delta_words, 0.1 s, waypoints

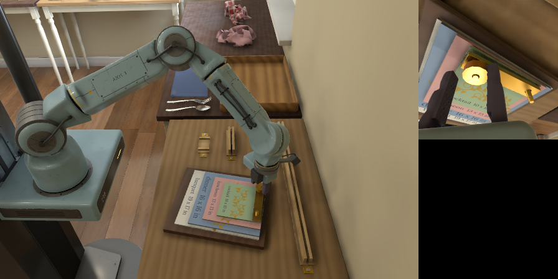R 132 753 644, 0 100 -1, 55 0 -83, 39. Base. Camera 819, -2 65 76, 100 4 0

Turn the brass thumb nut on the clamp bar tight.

R right 3 near 1 ccw 9 close 1 B500499500
